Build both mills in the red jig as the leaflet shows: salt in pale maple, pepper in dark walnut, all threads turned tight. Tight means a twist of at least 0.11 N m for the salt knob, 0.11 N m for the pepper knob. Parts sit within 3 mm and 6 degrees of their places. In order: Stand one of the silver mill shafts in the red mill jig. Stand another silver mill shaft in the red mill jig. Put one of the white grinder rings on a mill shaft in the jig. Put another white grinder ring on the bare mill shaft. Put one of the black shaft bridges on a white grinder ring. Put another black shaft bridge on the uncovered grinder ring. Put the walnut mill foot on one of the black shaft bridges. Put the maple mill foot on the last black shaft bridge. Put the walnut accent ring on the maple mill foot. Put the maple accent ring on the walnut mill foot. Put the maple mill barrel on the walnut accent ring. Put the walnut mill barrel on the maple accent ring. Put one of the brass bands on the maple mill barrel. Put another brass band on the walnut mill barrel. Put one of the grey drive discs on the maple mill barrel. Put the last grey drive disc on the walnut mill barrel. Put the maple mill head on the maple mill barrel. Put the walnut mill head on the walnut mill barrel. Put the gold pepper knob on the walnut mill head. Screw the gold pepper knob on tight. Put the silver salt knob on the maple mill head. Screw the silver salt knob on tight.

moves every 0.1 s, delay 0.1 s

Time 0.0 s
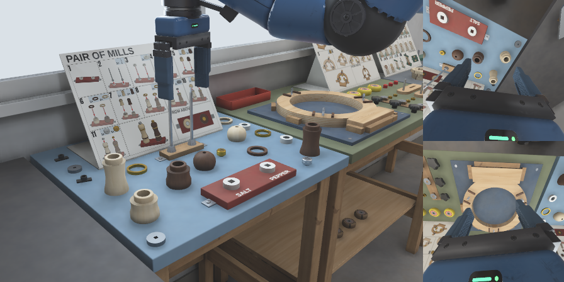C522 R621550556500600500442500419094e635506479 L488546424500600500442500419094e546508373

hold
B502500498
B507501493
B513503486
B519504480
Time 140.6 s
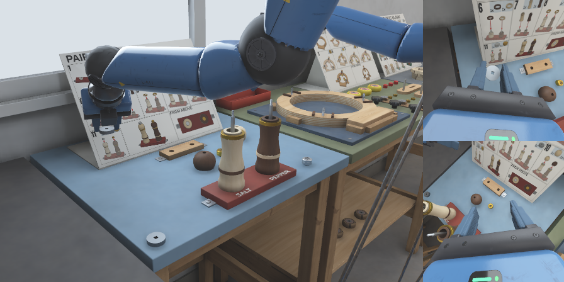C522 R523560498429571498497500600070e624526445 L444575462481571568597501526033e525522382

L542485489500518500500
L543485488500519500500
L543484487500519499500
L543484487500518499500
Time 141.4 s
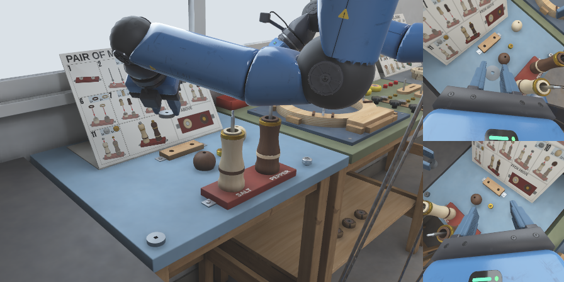C522 R523560498429571498497500600070e624526445 L482561450519571568596501473033e542526372

L545487486500518499500
L544489487500518499500
L542492488500518499500
L538495489500516500500
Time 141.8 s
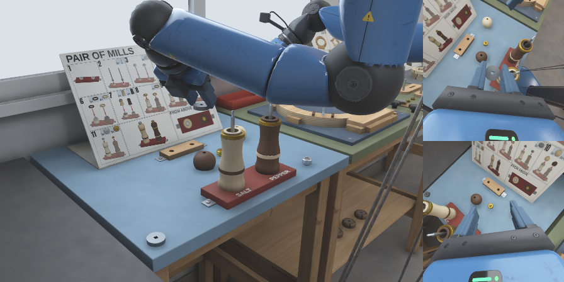C522 R523560498429571498497500600070e624526445 L501556444536571560586500448033e549526369

L529498492500512500500
L521499495500508499500
L511500497500504499500
hold
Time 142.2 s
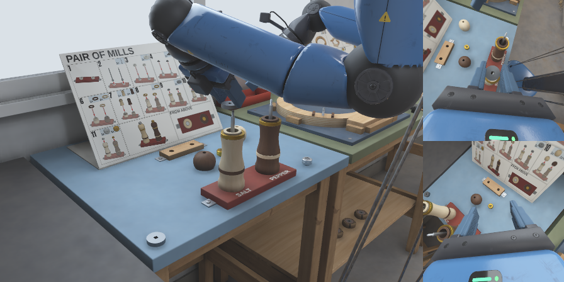C522 R523560498429571498497500600070e624526445 L512555441545571554576500435033e552526366

hold
hold
hold
L500504500
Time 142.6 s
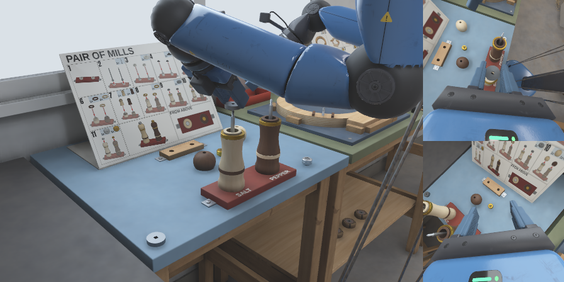C522 R523560498429571498497500600070e624526445 L512555441546571554576500435033e552526366

L500508500
L500510500
L500510500
L500509500
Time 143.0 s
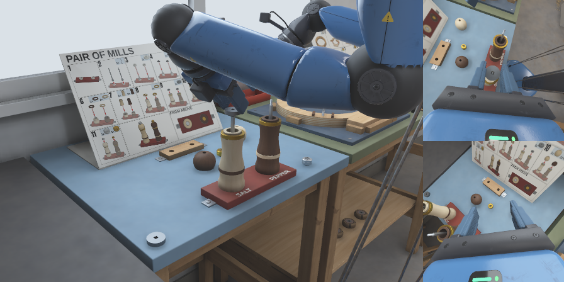C522 R523560498429571498497500600070e624526445 L512559441546571554576500435033e552526366

L500510500
L500511500
L500512500
L500513500
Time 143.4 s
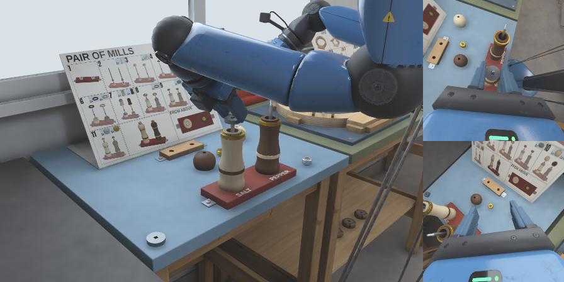C522 R523560498429571498497500600070e624526445 L512564441546571554576500435033e553526366

L500513500
L500508500
hold
hold
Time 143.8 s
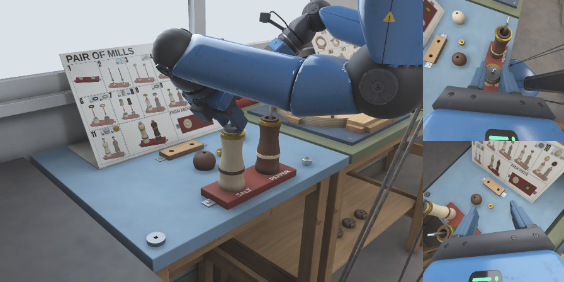C522 R523560498429571498497500600070e624526445 L512567441546571554576500435033e553526366

L500501499500500500522
hold
hold
L500501500
hold
